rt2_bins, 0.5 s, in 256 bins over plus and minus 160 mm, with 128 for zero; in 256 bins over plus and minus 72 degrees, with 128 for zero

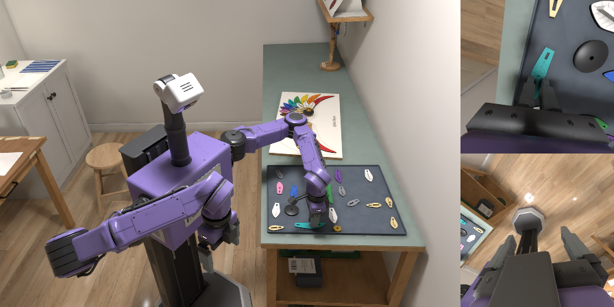R 376 -196 1151, 0 0 -100, 0 -100 0, 94. L 416 266 878, 0 0 -100, -65 76 0, 16. Base. Camera 791 -614 1893, -52 61 -59, 79 61 -6

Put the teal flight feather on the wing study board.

0 128 128 128 128 128 128 0 128 128 123 128 128 128 213 128 128 128
